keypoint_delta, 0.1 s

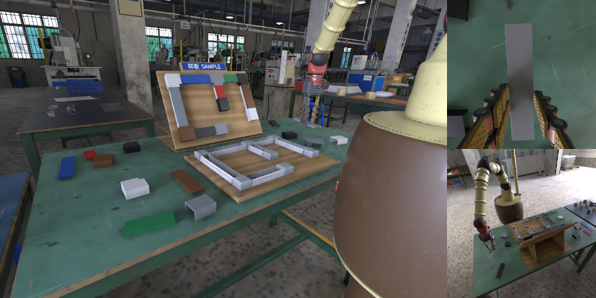R 418 239 1058, 0 100 1, 97 -1 25, 35. Base. Camera 307, 1 36 93, 100 -2 0

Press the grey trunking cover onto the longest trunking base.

R488481460531499507463500490 B500500500
